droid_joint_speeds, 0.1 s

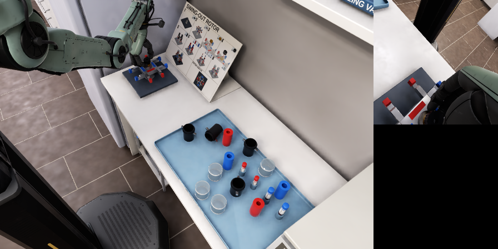R joints -40 44 51 9 -110 -148, 546 396 117, 34 7 -94, -92 -17 -34, 29, tips 20 32 149, 31 79 150, 8 81 150, -14 48 80. Torso joints 684. Base. Camera 91 -565 949, 36 51 -79, 81 -59 -2

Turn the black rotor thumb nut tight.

[0.04, 0.00, -0.01, 0.13, 0.09, 0.55, 0.89, 0.001, 0.028, -0.013, -0.004, -0.020, -0.007, 0.000, -0.039, -0.003, 0.000, 0.000, -0.015, 0.000, 0.000, 0.000, 0.00]
